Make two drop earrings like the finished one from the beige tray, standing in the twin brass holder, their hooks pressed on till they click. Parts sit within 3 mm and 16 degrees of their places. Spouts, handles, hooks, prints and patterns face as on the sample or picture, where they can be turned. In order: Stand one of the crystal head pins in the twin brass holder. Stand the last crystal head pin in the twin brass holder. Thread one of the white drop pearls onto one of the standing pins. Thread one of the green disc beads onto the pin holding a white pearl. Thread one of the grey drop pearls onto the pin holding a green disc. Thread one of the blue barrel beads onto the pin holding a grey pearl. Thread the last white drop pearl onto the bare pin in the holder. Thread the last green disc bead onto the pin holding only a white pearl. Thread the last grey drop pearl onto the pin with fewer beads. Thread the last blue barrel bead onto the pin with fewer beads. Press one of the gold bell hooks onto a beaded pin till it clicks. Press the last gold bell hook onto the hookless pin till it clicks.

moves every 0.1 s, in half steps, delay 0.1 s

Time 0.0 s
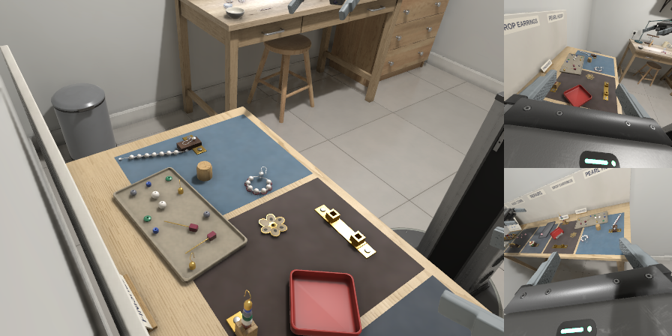C541 R536568455450538423420513559110e613540556 L555575304433524570574507567110e649514280

hold
B503500505
B510500517
R498500498 L500502498 B519501535
L499504494 B527501551
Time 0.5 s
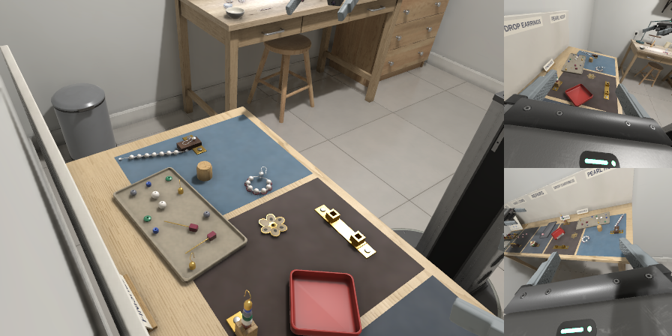C541 R534568451452538421418513556110e610540554 L557574300431524568572507569110e650514279

B534502562
R497502492 L499504492 B538502568
B539503571
B537502568
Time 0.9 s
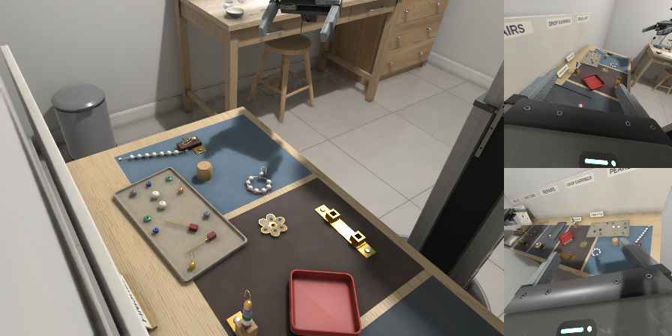C541 R518568414470539413408513538110e570540530 L573575272418524553555507583110e670514271

B533502559
B526501545
L500498504 B517501531
R501498506 B507500513
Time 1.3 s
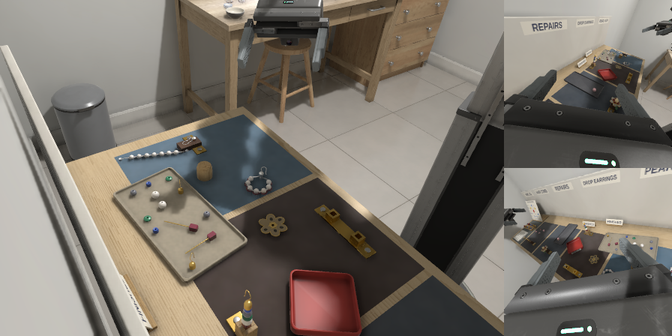C541 R512568388482539410404513525110e547540511 L587575255412524541543507590110e683514268

L497496508
R503498510
hold
L500500498
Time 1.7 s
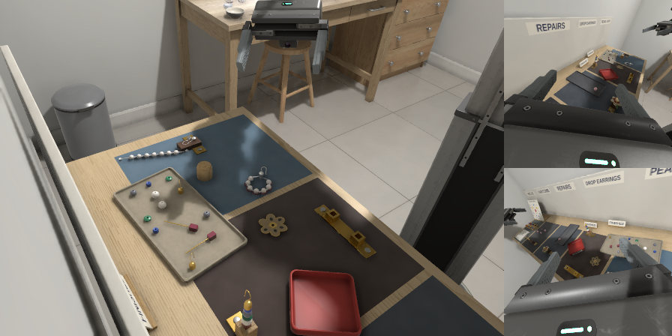C541 R513568389482538409404513524110e547540511 L587575256412524540543507590110e683514268

hold
hold
hold
hold
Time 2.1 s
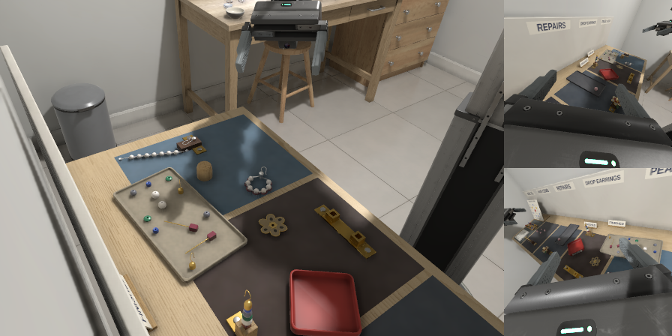C541 R512568388482539409404513524110e547540511 L587575255412524540543507590110e683513268

hold
hold
R491514487498508496460
R482528476497516490460
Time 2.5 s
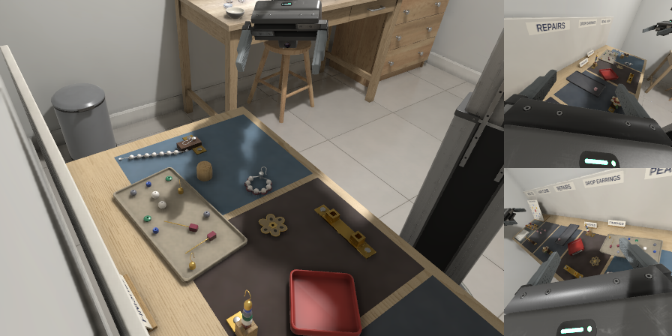C541 R512569388481538410404514526110e548541510 L587575255412524540543507590110e683513268

R475540466496522484460
R473542463494526477460
R473540463492530473460
R475536467492530473460
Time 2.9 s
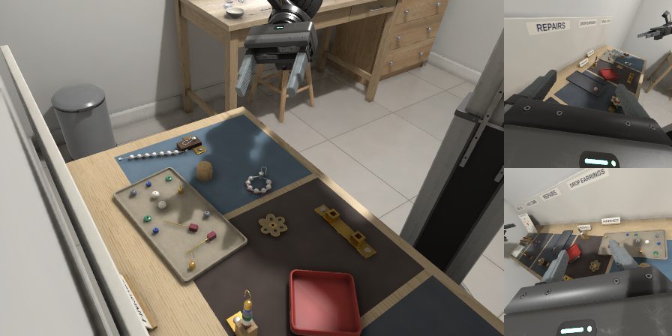C541 R507576381472538412412527539069e551550502 L587575255412524540543507590110e683513268

R477534470490528475460
R477532472488528475468
R477530472489528473500
R478526474489528473500
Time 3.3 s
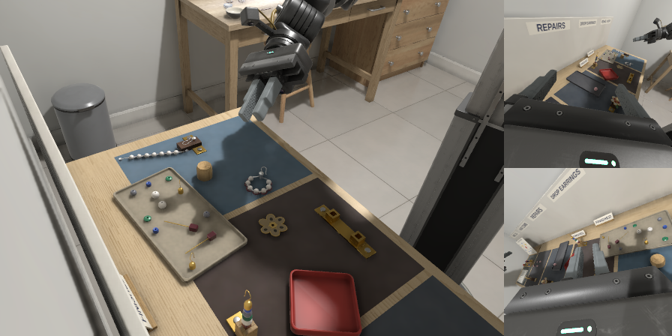C541 R502583375462538416429546553015e558560491 L587575255412524540543507590110e683513268

R480524476491528473500
R482524478491528473500
R484522480492528473500
R486520483492528473500
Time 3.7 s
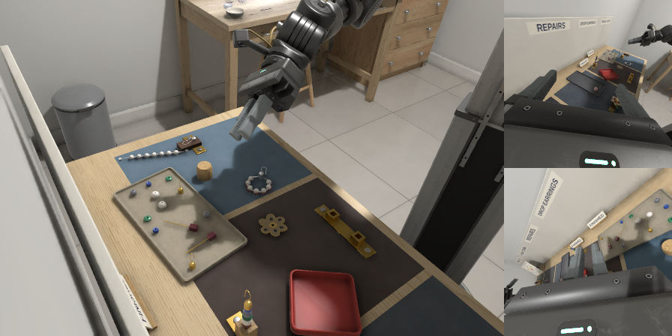C541 R498589369452541423454563562015e564569478 L587575255412524540543507590110e683513268

R485518485495528471500
R485518485495528471500
R485516485495528471500
R489516487495526471500
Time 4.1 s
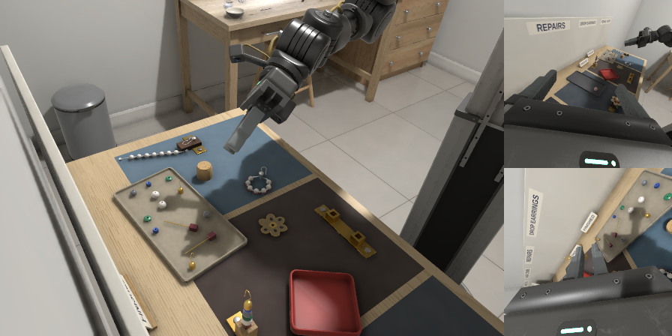C541 R495593366447548430477572566015e567572470 L587575255412524540543507590110e683513268

R489514487495528471500
R487516487495528471500
R489516485495528471500
R489514487493528471500
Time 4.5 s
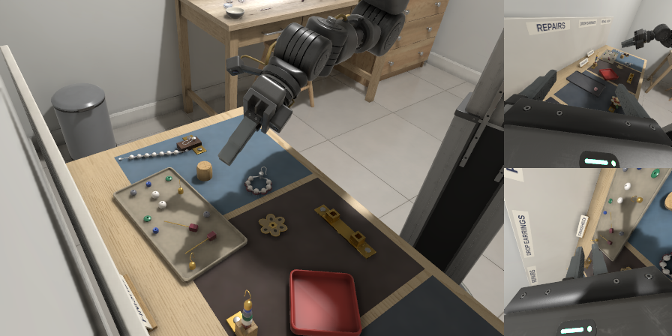C541 R492596363445558439509576564015e571576456 L587575255412524540543507590110e683513268

R489512487493528471500e514508439
R487512487495528471500e510506437
R489514485495526471500e506504436
R489514485495526471500
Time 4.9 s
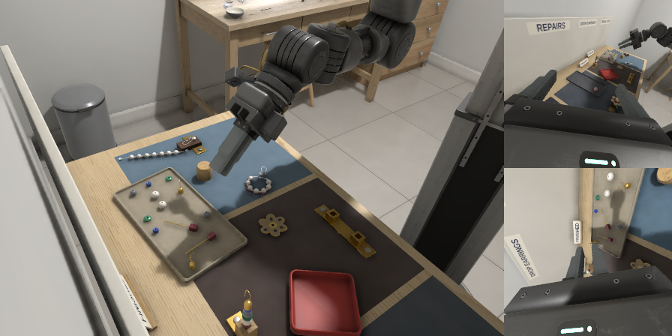C541 R491599360446565446534575557015e573577447 L587575255412524540543507590110e683513268

R489514485495528471500
R490512483495528471500
R490510483495528471500
R490508483495528471500
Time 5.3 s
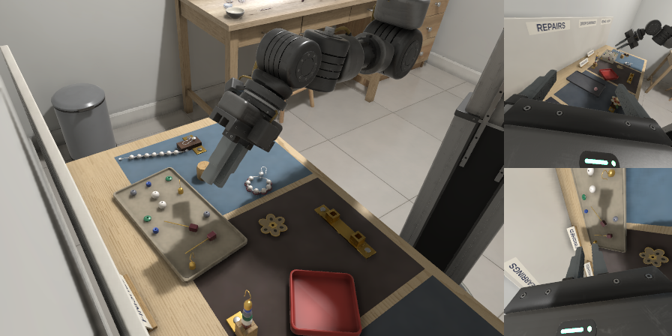C541 R488601357451574454559567545015e572577435 L587575255412524540543507590110e683513268

R489510485497526472500
R489510485499528472500
R489508485499528472500
R489506485501528472500
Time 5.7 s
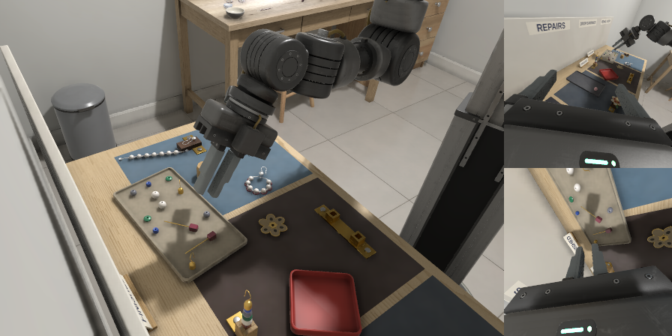C541 R486603353458582461579554530015e567576425 L587575255412524540543507590110e683513268

R491506485501530472500
R491508487502530474500
R493508487504530474500
R493508487504530474500
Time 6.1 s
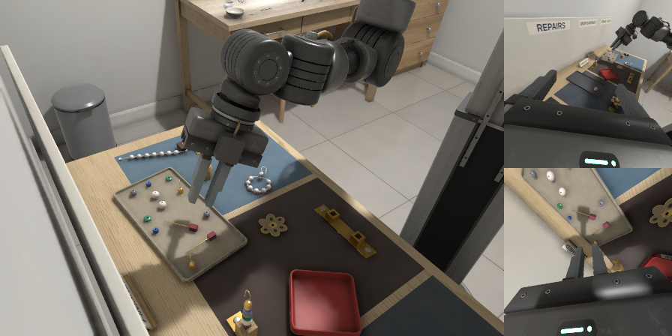C541 R484605350469591471593535509015e555573418 L587575255412524540543507590110e683513268

R493510487504532476500
R495510489506532476500
R495510491508532477500
R495512491508530477500
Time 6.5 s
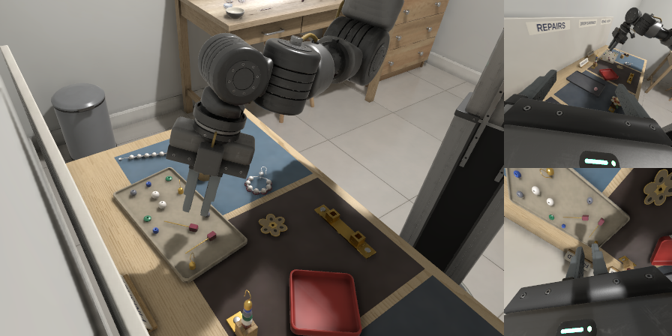C541 R483607348480596481598518488015e546569411 L587575255412524540543507590110e683513268

R495514493510532479500
R497514494510532479500
R498516496512532481500
R500516496512534481500
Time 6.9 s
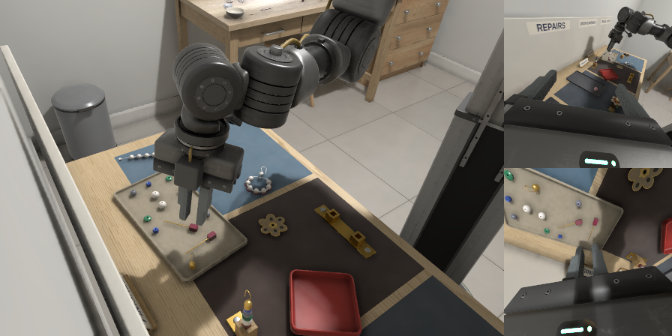C541 R482610347490599490595507469015e541565406 L587575255412524540543507590110e683513268

R502516498514534481500
R502516498516532481500
R502516500516532483500
R502516502515532485500
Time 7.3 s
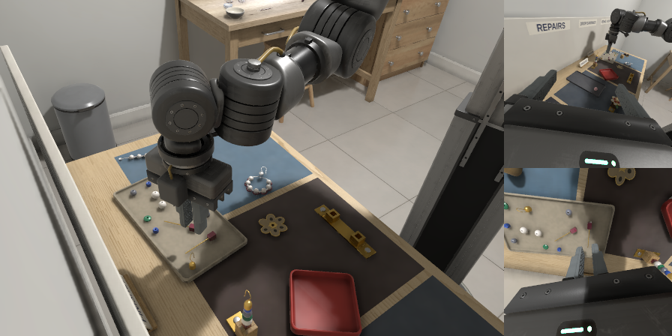C541 R483614346502600502585499448015e535559398 L587575255412524540543507590110e683513268

R504516502517532486500
R504514502517530488500
R502516502513522491500
R502516502509514495500
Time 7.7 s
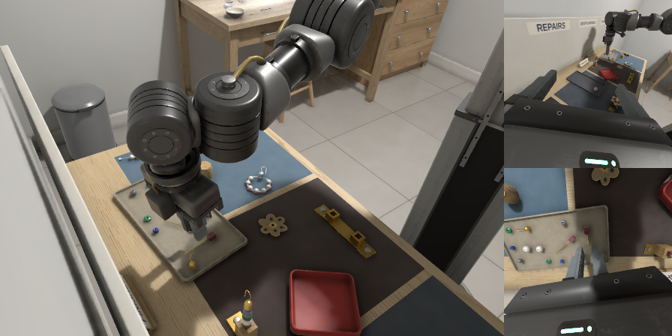C541 R483617347513598512572499430015e531551389 L587575255412524540543507590110e683513268

R502510502
hold
R500500502500500500500
R500500500
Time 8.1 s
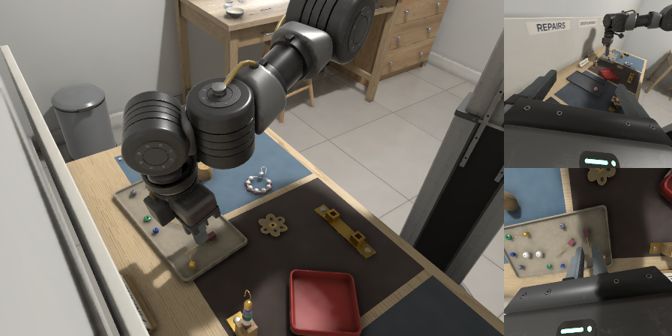C541 R484619347515598514569500427015e529547386 L587575255412524540543507590110e683513268

hold
R500502500
R504516502
R506532503
R506534503
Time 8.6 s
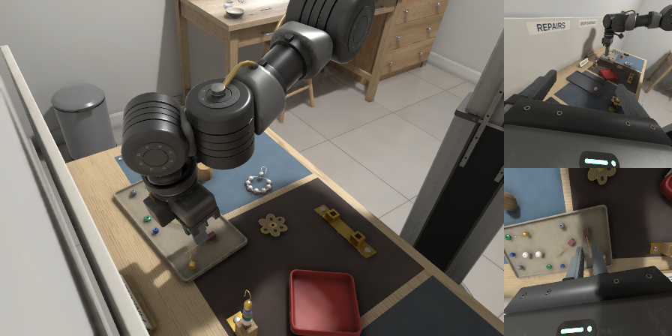C541 R484620347515598514569500427015e530547386 L587575255412524540543507590110e683513268

R502526500
R500514500
hold
hold
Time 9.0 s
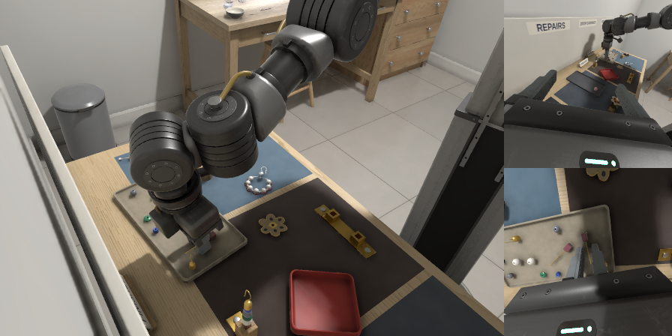C541 R484626347515598514569500427015e530546385 L587575255412524540543507590110e683513268

R500498502500500500484
hold
R498500500
hold
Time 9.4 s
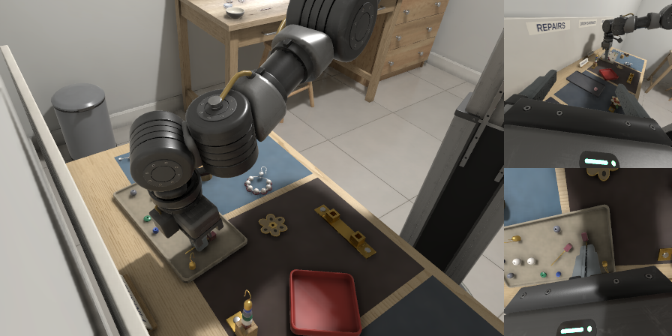C541 R484626347515598514569500427001e530547385 L587575255412524540543507590110e683513268

hold
hold
R500480502498500502500
R498460500495500506500
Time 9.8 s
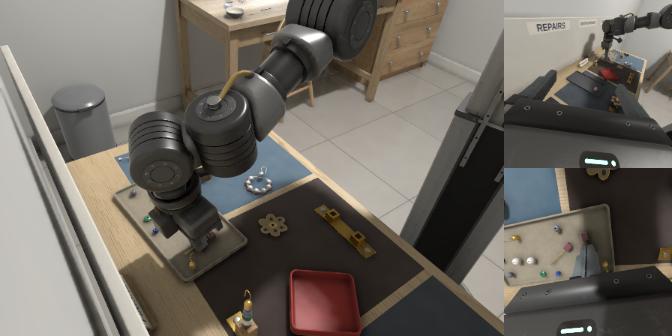C541 R484624347515598514569500427001e530547386 L587575255412524540543507590110e683513268

R496456496487496513500
R497462494478492522500
R498468496475490528500
R496466496475490530500
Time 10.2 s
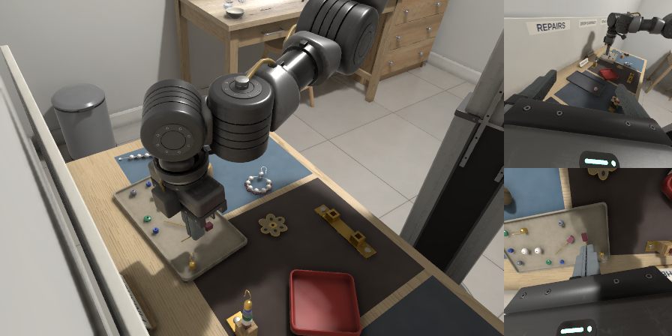C541 R483616346501600501572500430001e536558395 L587575255412524540543507590110e683513268

R496466496477490532500
R498464496479492532500
R500460496479492532500e534532541
R502454496479494534500
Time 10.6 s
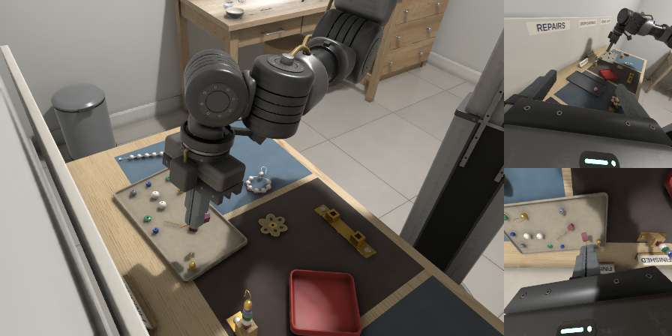C541 R483610345482598487575505434001e541564404 L587575255412524540543507590110e683513268

R510450497479498534500
R520446500479500534500
R530448501477502532500
R542454502475504532500
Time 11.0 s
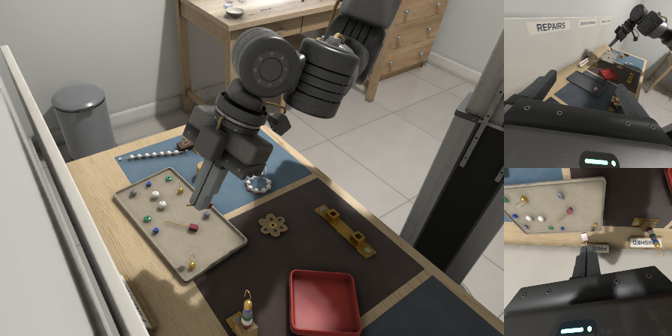C541 R487598345458586470574513434001e548571417 L587575255412524540543507590110e683514268

R554466503473506530500e559526554
R564476506473506528500
R572484507471506527500
R576488507469506527500
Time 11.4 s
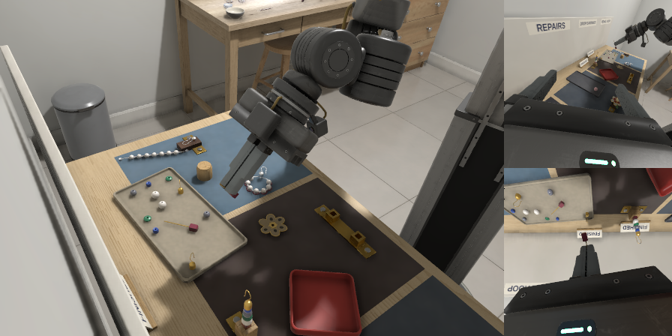C541 R499592346441568457568514428001e562576429 L587575255412524540543507590110e683513268

R586492508466506525500
R594492509466506523500
R604492510468506521500
R610492510470506519500
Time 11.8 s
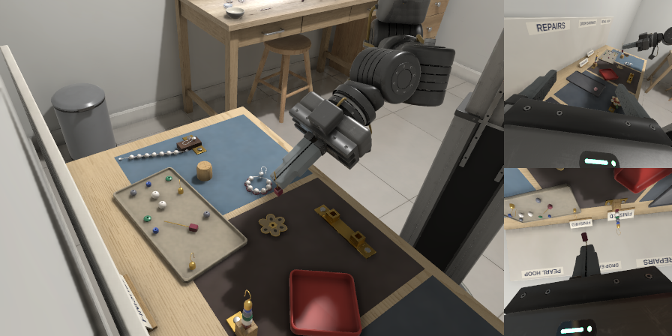C541 R518590348429546447563507423001e580577443 L587575255412524540543507590110e683514268

R613496513476504518500
R611506513480502516500
R601528514483504514500
R585554510485504513500e545488514
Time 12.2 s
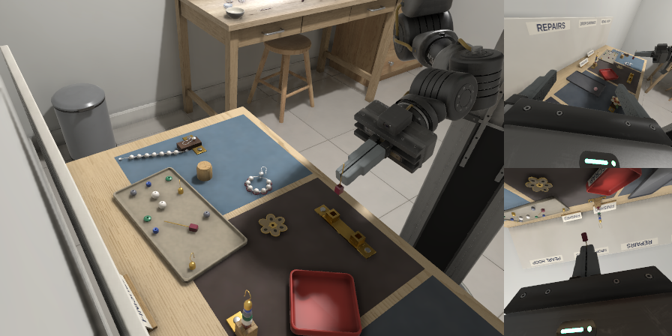C541 R538591351424531443561503420001e593575450 L587575255412524540543507590110e683513268

R562578508489506511500e528494497
R536590503491506507500
R514578501496504504500
R504558500
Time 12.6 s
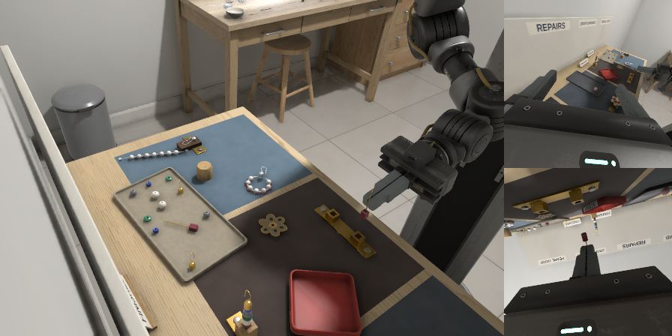C541 R550608352420521444557500418001e601573448 L587575255412524540543507590110e683513268

R500530502500500500500
hold
hold
hold
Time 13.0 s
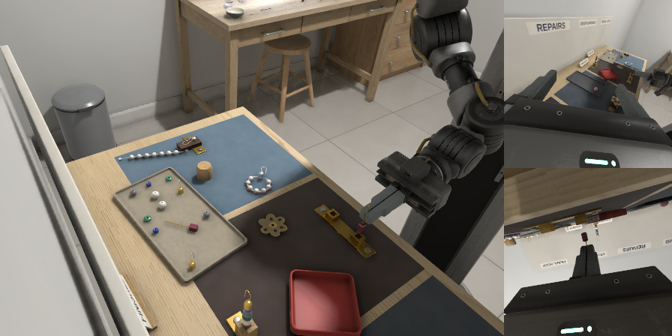C541 R550612352420521444557500418001e601573447 L587575255412524540543507590110e683513268

R498506500
R498512498
R498512498
R498508498
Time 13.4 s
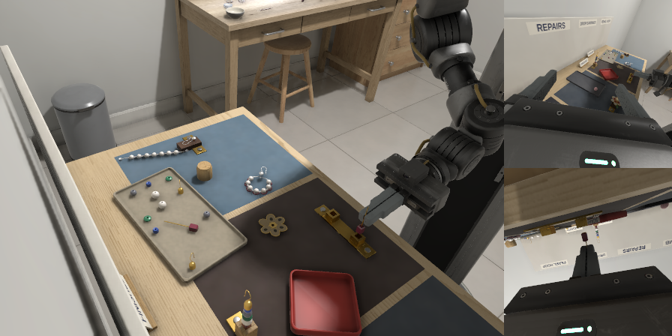C541 R549614352420521444557500418001e601573447 L587575255412524540543507590110e683513268

R500506500
R500506500e490502495
R500508500e488502495
R498508500
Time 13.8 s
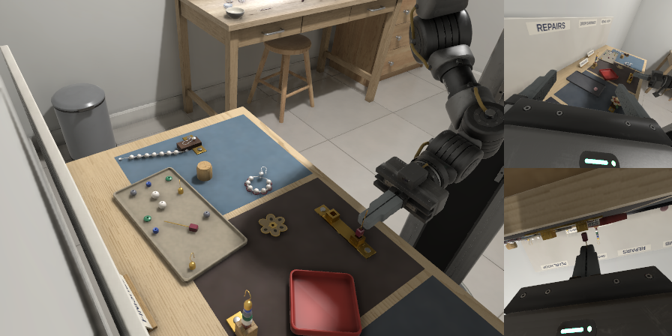C541 R549615352420521444557500418001e600573445 L587575255412524540543507590110e683513268

R500506500
R500506500
hold
hold
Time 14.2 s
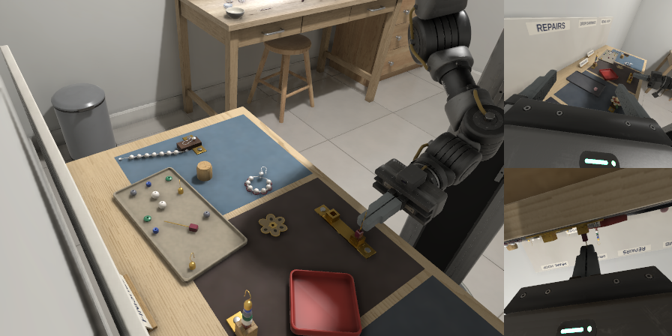C541 R550616352420521444557500418001e600573445 L587575255412524540543507590110e683513268

hold
hold
R500504500
R500506500
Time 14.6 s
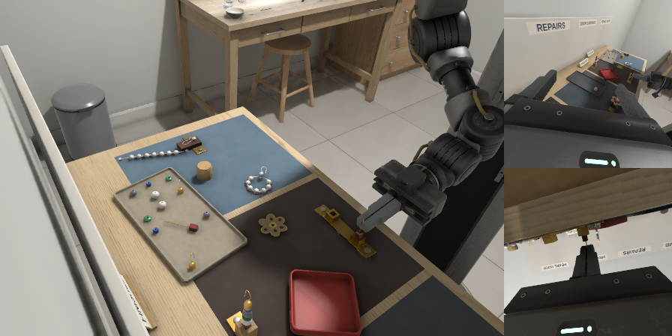C541 R549617352420521444557500418001e600573445 L587575255412524540543507590110e683513268

R500508500
hold
hold
hold
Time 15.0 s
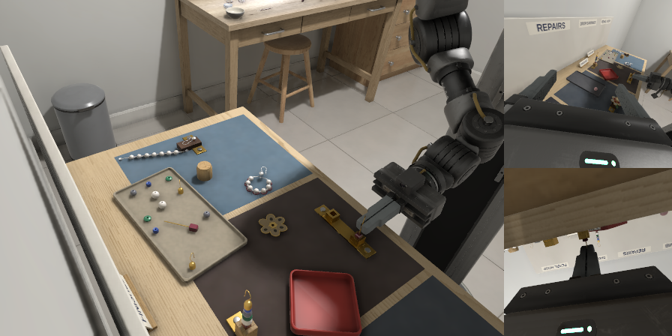C541 R549618352420521444557500418001e600573444 L587575255412524540543507590110e683513268

R498502502500500500515
hold
hold
hold
hold
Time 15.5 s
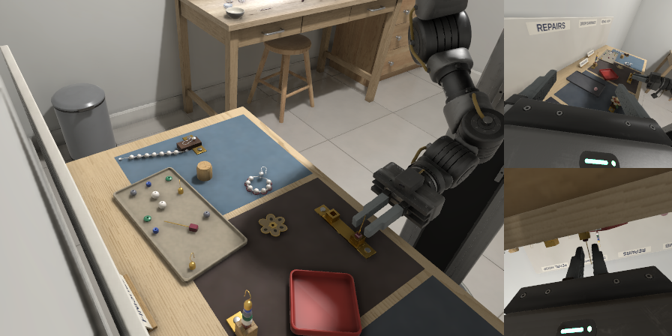C541 R549618352420521444557500418015e599573444 L587575255412524540543507590110e683513268

hold
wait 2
R500486500
R500464500
R500448500
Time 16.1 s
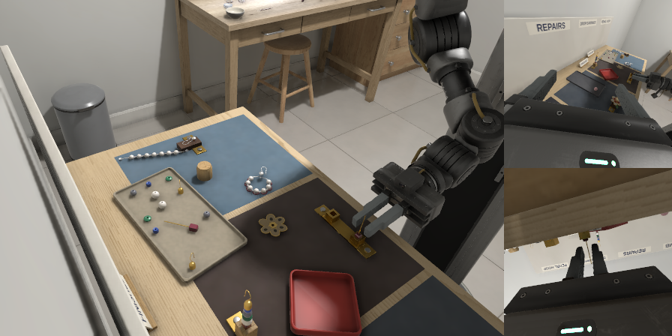C541 R549616352420521444557500418015e600573446 L587575255412524540543507590110e683513268

R496444502
R478456502504504496500
R447474503509512489500
R419492502514516481500
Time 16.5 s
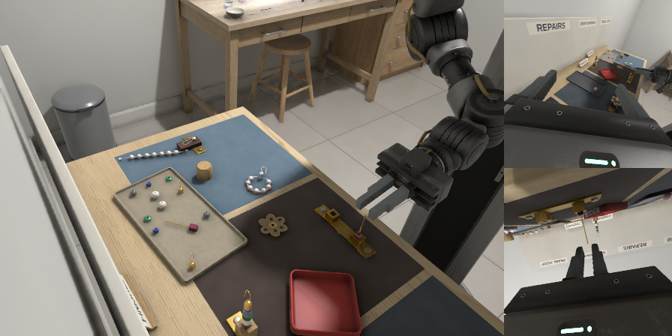C541 R548607352419523445556501417015e599573448 L587575255412524540543507590110e683513268

R399502505516518475500
R389508508517518471500e452514455
R387510507515518469500e442512450
R387512507515514469500
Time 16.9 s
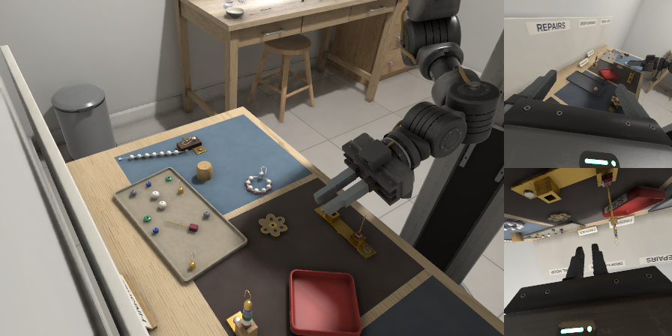C541 R525607353419544461545502411015e590576439 L587575255412524540543507590110e683513268

R387512505513510469500
R389512506511508471500
R391510508509508473500
R395508508507508473500
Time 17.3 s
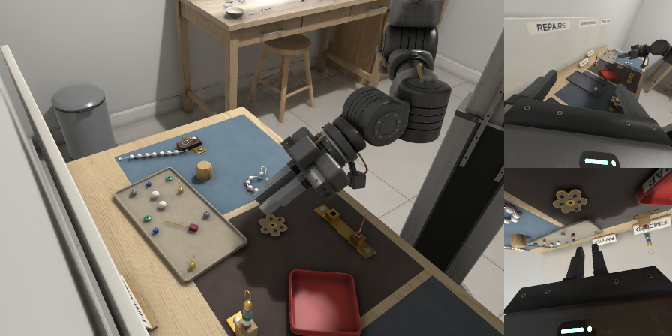C541 R505609354427561470539501408015e579577432 L587575255412524540543507590110e683513268

R399510510509508469500
R413510510511508465500
R429510509512508463500
R451510505510510463500e422476454
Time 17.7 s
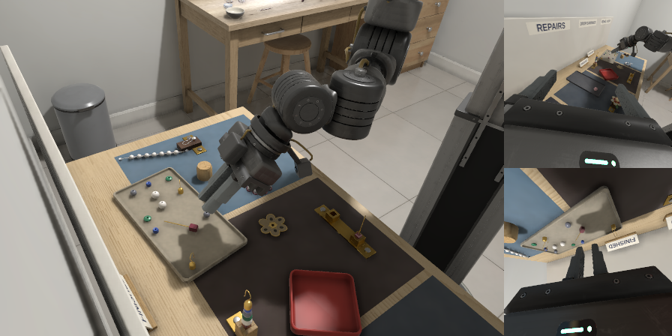C541 R482612356443579480533500405015e558574419 L587575255412524540543507590110e683513268

R471508505509514465500e424474459
R485506507509518467500
R493504505509520467500
R493504505507522467500
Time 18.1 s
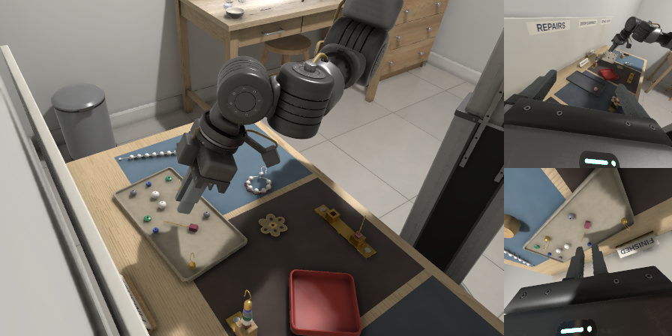C541 R477613357460591489524499403015e547570413 L587575255412524540543507590110e683513268

R496504504505522466500
R498504504505522466500
R498504502503522466500
R498504502501522468500
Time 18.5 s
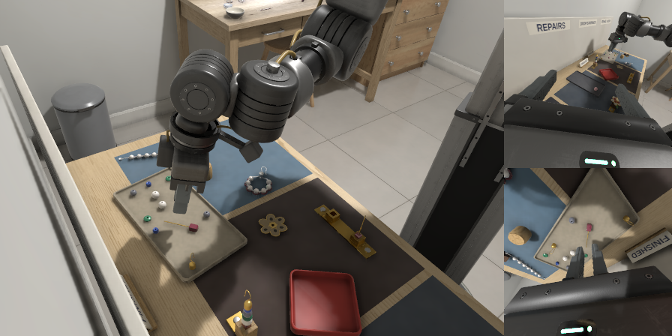C541 R476614358485599499506500400015e534561403 L587575255412524540543507590110e683513268

R498504500499522468500
R498502502499522468500
R498502500497522466500
R500504500495522467500
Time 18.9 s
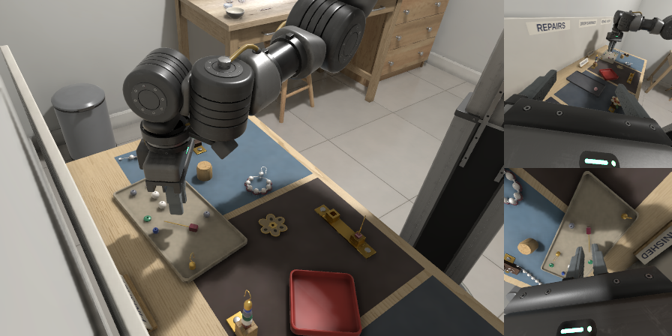C541 R475615358508600500490500400015e528553395 L587575255412524540543507590110e683513268

R500504498495520469500
R500510500494516475500
R500516500496510484500
R502518500499506492500
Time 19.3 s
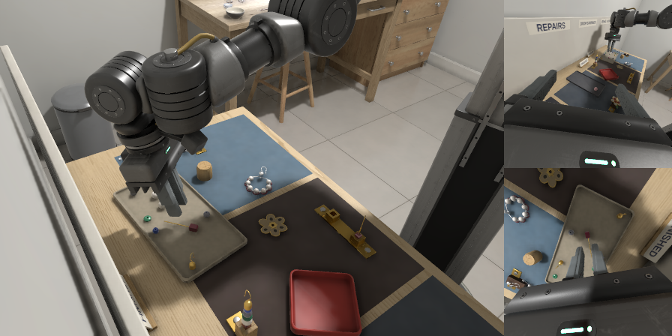C541 R475616357526596494478500402015e523547391 L587575255412524540543507590110e683513268

hold
hold
hold
R502518500
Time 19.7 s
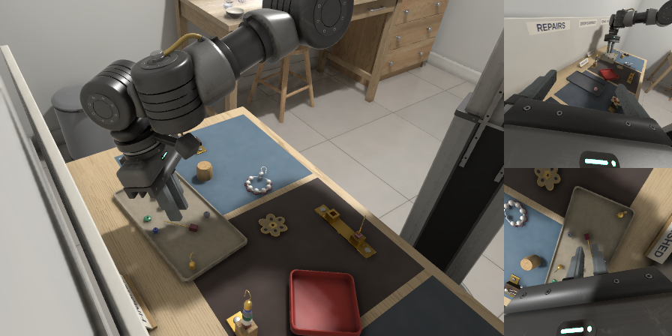C541 R475619357530595493475500403015e522545390 L587575255412524540543507590110e683513268

R502534498
R500536498
R498526498
R500514500
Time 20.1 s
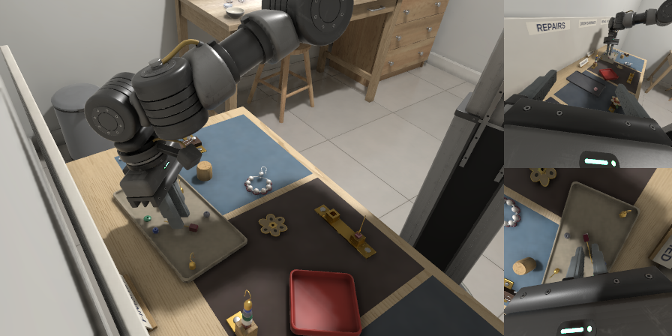C541 R476624357530595493476501403015e521544390 L587575255412524540543507590110e683513268

hold
hold
R500500500500500500484
hold
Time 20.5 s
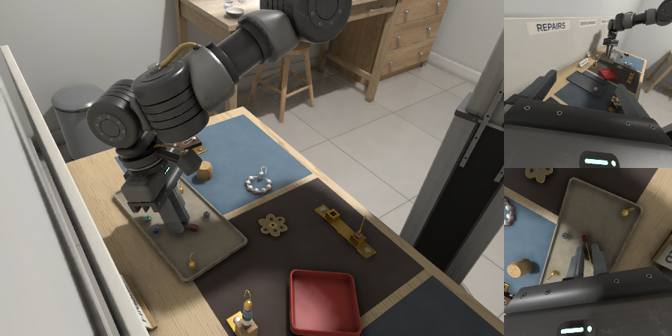C541 R476625357530595493476500403015e520543390 L587575255412524540543507590110e683513268

hold
hold
hold
hold
